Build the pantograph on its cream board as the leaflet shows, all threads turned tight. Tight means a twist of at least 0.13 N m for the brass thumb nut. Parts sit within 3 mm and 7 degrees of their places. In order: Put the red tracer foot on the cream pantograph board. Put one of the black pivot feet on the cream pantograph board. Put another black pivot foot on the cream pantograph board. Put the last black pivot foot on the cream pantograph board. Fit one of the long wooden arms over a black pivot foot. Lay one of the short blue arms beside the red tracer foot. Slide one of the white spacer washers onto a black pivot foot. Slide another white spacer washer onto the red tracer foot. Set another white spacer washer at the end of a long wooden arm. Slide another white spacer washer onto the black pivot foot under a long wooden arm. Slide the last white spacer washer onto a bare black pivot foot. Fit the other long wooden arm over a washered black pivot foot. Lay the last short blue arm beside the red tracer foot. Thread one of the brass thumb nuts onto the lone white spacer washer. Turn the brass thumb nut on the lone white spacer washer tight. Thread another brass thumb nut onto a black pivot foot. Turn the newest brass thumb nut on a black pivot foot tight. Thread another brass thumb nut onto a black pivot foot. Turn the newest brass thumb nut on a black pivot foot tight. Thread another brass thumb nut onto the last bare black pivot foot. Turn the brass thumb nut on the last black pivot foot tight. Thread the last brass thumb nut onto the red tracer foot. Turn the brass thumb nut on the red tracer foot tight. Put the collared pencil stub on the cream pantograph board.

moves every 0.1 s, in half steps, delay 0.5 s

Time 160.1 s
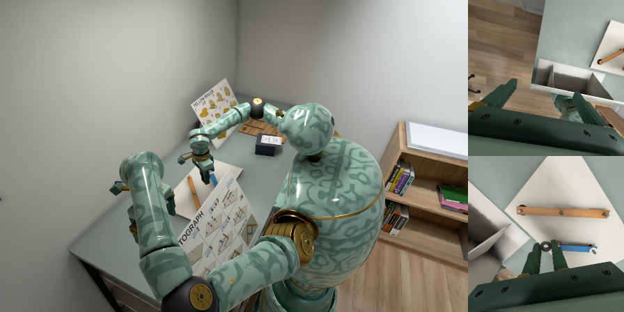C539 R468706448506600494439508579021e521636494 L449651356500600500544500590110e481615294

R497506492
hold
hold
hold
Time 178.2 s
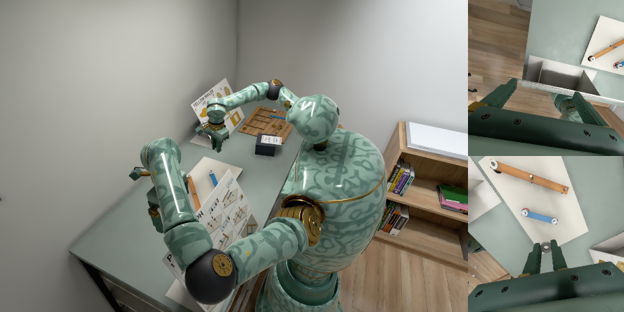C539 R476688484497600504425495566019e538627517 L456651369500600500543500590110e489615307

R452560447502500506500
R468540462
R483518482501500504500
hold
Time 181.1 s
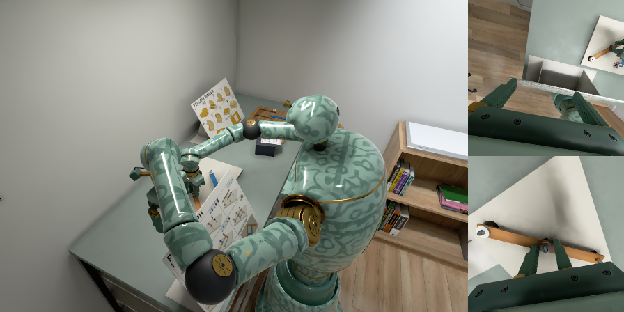C539 R454725457500600501425500566029e519652484 L456651369500600500543500590110e489615307

R527412531498510501500
R543400551500514500500
R555402564502518499500
R562404570499522498500
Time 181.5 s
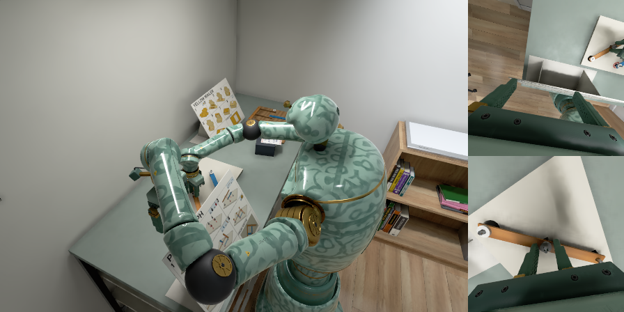C539 R454724457500600501425499566029e519650486 L456651369500600500543500590110e489615307

R564406571499522498500
R567406574499522498500
R567408574499524498500
R566408575499524498500
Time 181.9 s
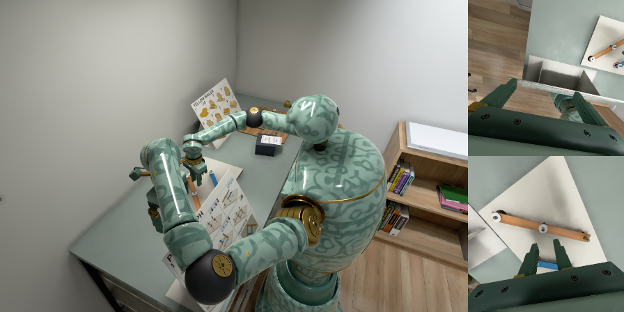C539 R460706465499600501430499571029e525637501 L456651369500600500543500590110e489615307

R565408573501522497500
R567408574501522497500
R568412576502524499500
R569426578500524500500
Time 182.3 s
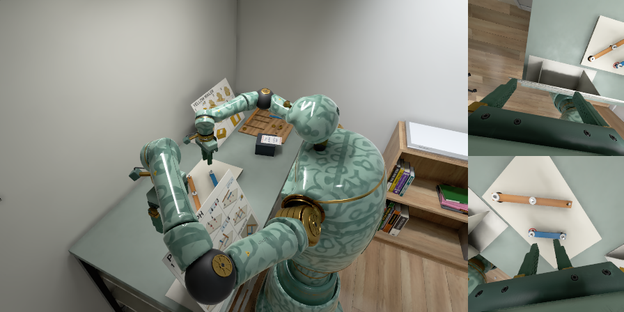C539 R473687480499600500442499582029e539625517 L456651369500600500543500590110e489615307

R567446574499522498500
R551470557499518498500
R534488537501512497500
R517496518501506497500
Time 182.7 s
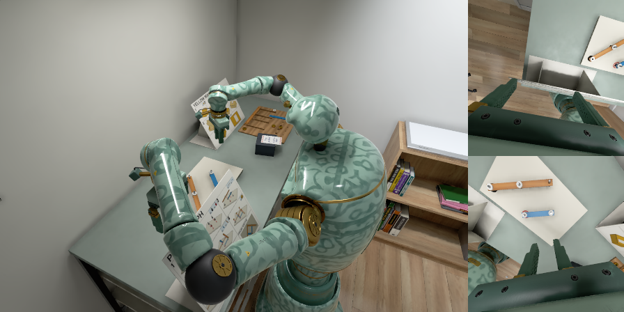C539 R486668495499600500456499590029e555615526 L456651369500600500543500590110e489615307

hold
R501500502
hold
hold
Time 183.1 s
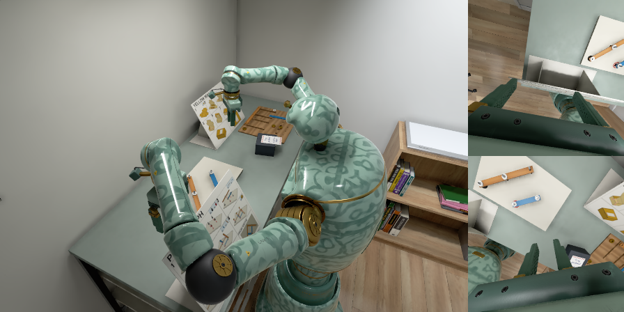C539 R498658509499600500470500595029e567613531 L457651369500600500543500590110e489615307

hold
B500498500
B500492500
B500484500
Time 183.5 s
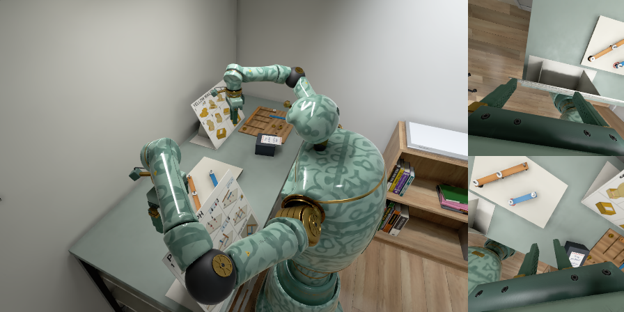C539 R499658510500600501471500596029e568613531 L457651369500600500543500590110e489615307

B500474500
B500466500
B500458500
B500452500
B500446501
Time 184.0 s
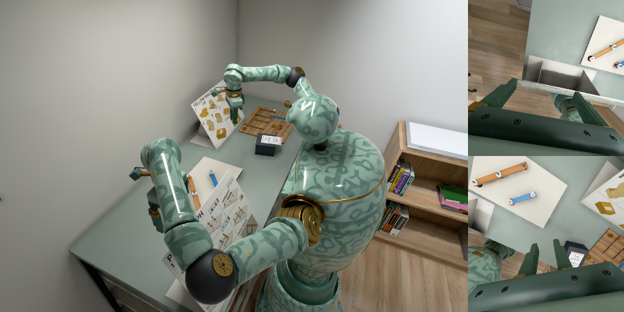C539 R500658512501600501471499596029e569613534 L457651370500600500543500590110e490615310

B500442501
B500439500
B500438500
B500437500
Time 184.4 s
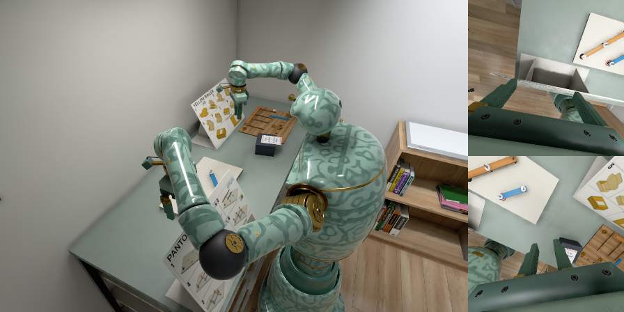C539 R506658526500600501471499596029e576613549 L464651384500600500543500590110e497615325

B500438500
B500440500
B500443500
B500447500
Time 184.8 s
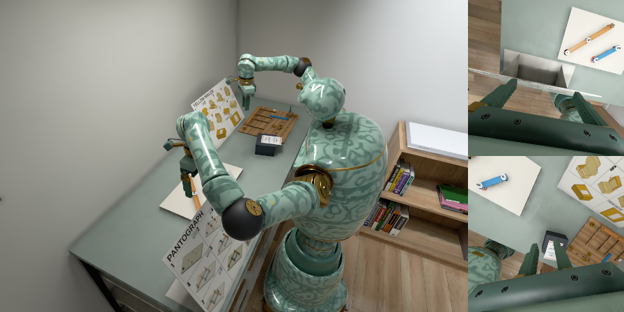C539 R517658548500600501471500596029e587613572 L475651407500600500543500590110e508615348

B499454500
B499460500
B500468500
B500476500
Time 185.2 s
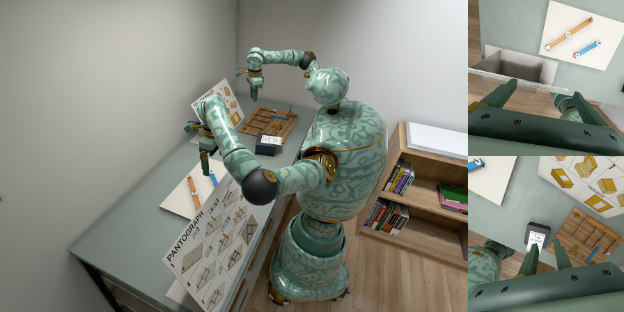C539 R528658571500600501471500596029e598613595 L486651430500600500543500590110e519615371

B500485500
B500493500
hold
hold
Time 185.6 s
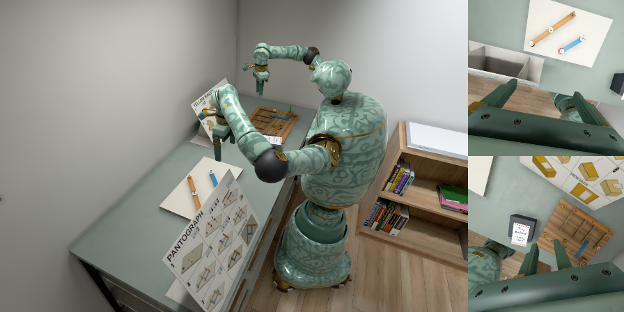C539 R536658588500600500471500596029e605613610 L494651447500600500543500590110e527615386

hold
hold
R509504514500496500500
R517514532500492500500
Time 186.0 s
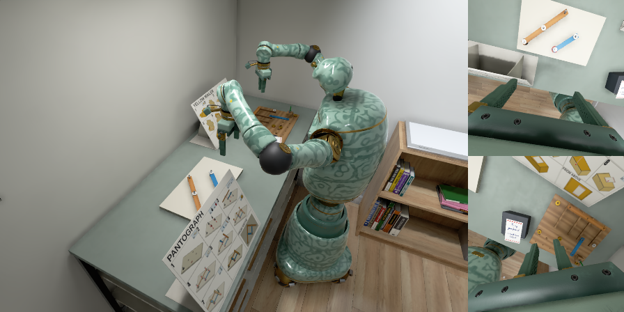C539 R539658593500600500471500596029e607613614 L496651452500600500543500590110e528615390

R529534560500488500500
R538556582500484500500
R545574595500480500500
R547584596500480500500
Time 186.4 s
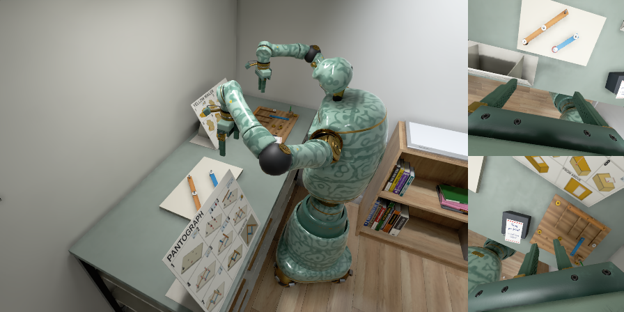C539 R539658593500600501471500596029e608613614 L496651452500600500543500590110e528615390

R547588594500480500500
R545588595500480500500
R545588595500480500500
R544586593503480501500
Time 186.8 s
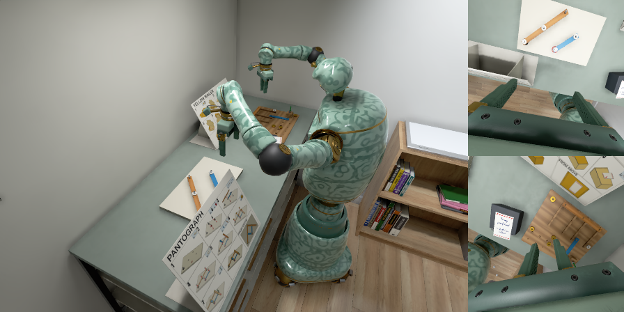C539 R545667607500600500461500592029e618620620 L496651452500600500543500590110e528615390

R545588595503480501500
R545588595500480500500
R544586593500480500500
R544586593503480501500
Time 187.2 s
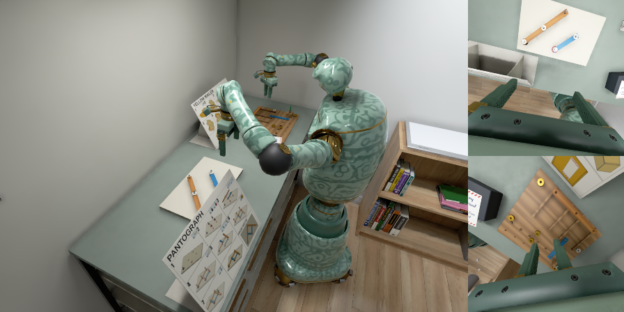C539 R554686627501600500448500585029e628630624 L496651452500600500543500590110e528615390

R544584593503480501500
R540576588502482499500
R529558568500486500500
R520538546501490502500
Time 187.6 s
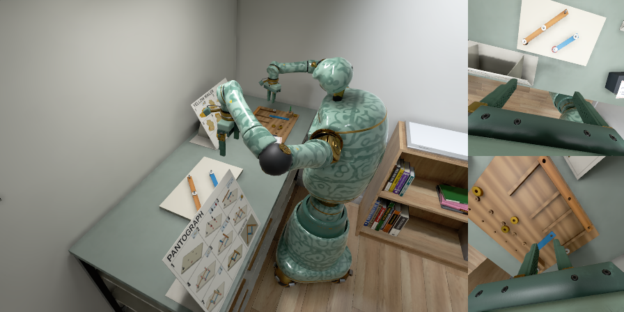C539 R564705647501600500436501577029e632638626 L496651452500600500543500590110e528615390

R508516523
hold
hold
hold
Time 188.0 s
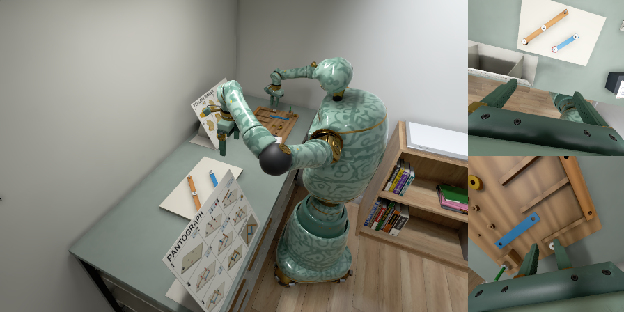C539 R573722665501600500426501567029e629645626 L496651452500600500543500590110e528615390

hold
R502500499
R502502499
R499508498
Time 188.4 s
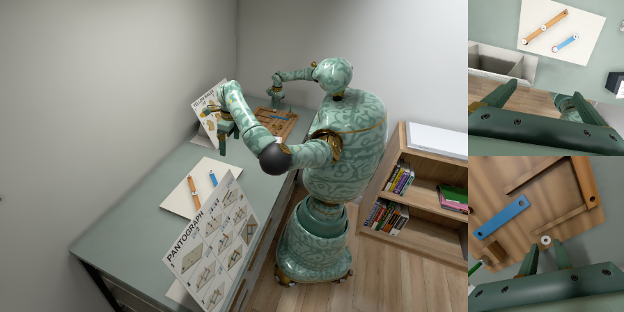C539 R575725670501600500424500564029e628646626 L496651452500600500543500590110e528615390

R499518498
R502528499
R500528500
R500522500
R500514500502500499500
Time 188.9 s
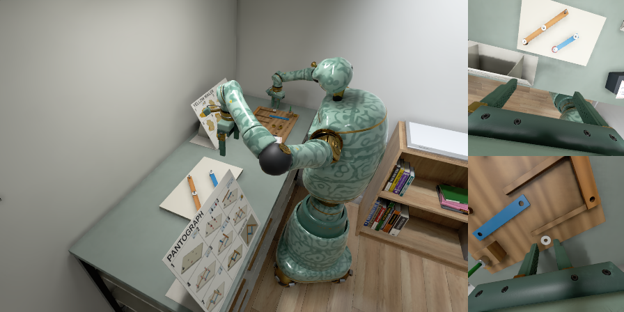C539 R575726670501600501424500565029e628647626 L496651452500600500543500590110e528615390

hold
hold
hold
R502500499500500500470
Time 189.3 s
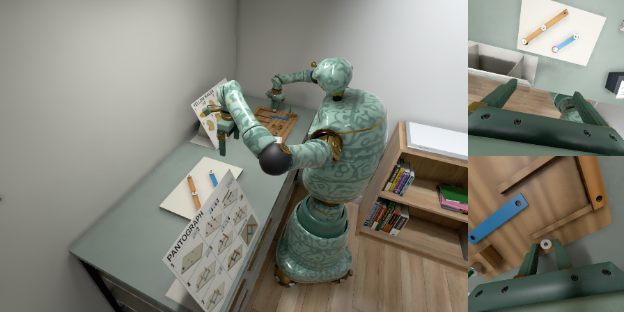C539 R575731669501600500424500565029e626649626 L496651452500600500543500590110e528615390

hold
hold
hold
hold
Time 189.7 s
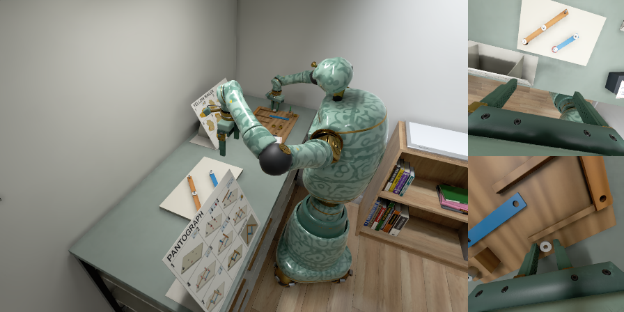C539 R575732670501600501424500565029e626649625 L496651452500600500543500590110e528615390

hold
R500484500
R499464496
R491434480500496500500e520462502
R482410460500494500500
R472398436498490501500
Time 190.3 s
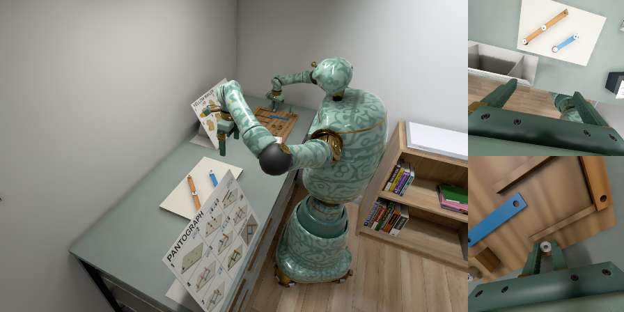C539 R575732669501600501424500565020e626649625 L496651452500600500543500590110e528615390

R464398419497488499500
R460402412499486498500
R457404409499486498500
R458406407498486501500
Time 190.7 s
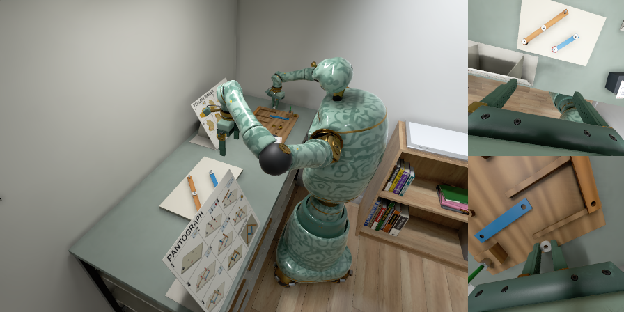C539 R573720666500600502422499563020e630643626 L496651452500600500543500590110e528615390

R458406407498486501500
R459404408497486499500
R459404408497486499500e461444486
R458404407500486500500e460442482
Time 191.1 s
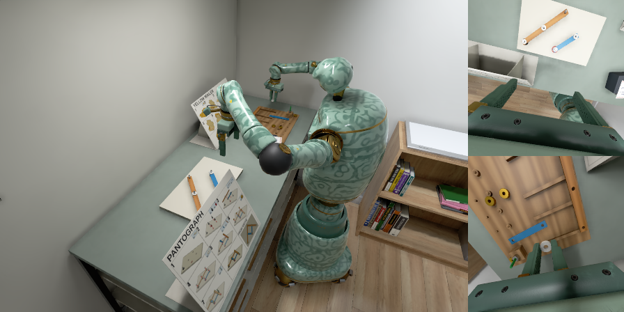C539 R565699648501600502417500555020e633635625 L496651452500600500543500590110e528615390

R457406405500486500500
R457414403497484499500
R454426402497484499500
R453448400500484500500
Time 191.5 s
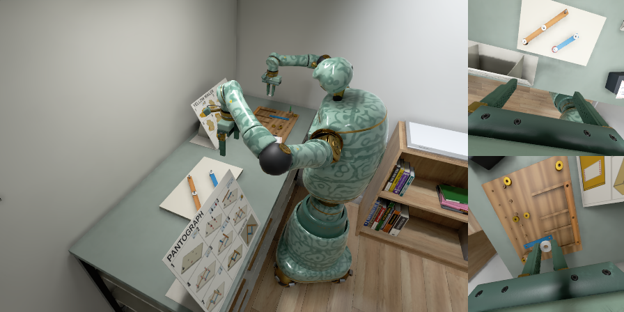C539 R556680630500600501412500547020e628626623 L496651452500600500543500590110e528615390

R457470403500486500500
R466488425498488501500
R478498455498492501500
R491500480
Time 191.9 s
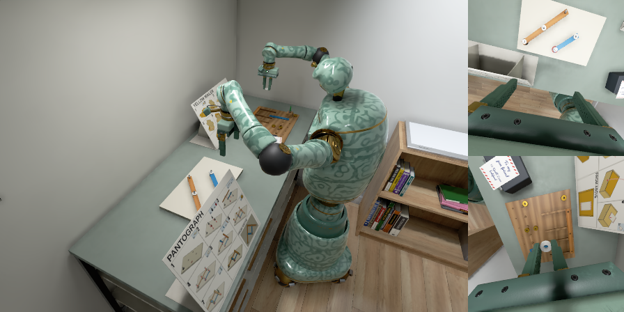C539 R546662610501600501407500537020e618615618 L496651452500600500543500590110e528615390

R500500494
hold
hold
hold
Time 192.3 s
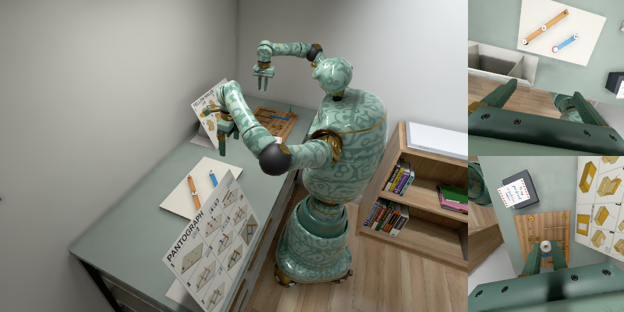C539 R539658594501600501404501529020e608611613 L496651451500600500543500590110e528615390

B500503500
B500508500
R499498498 B500515500
B500520500
B500526500
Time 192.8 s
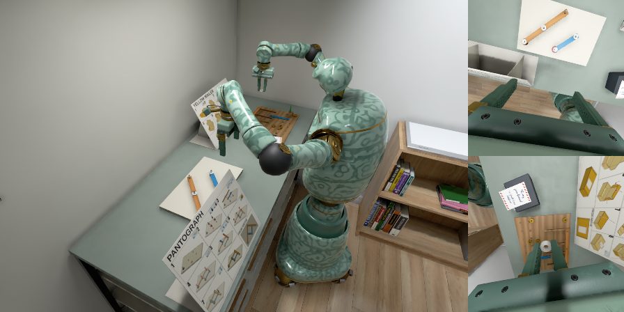C539 R539658593501600501404500529020e608611613 L496651452500600500543500590110e528615390

B500532500
B501537500
B501542500
B500546500
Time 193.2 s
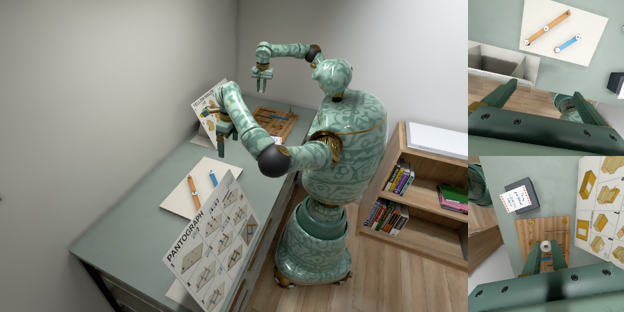C539 R536658588501600501404500529020e605611608 L494651447500600500543500590110e526615385

B500551500
B500554500
B501557500
B501559500
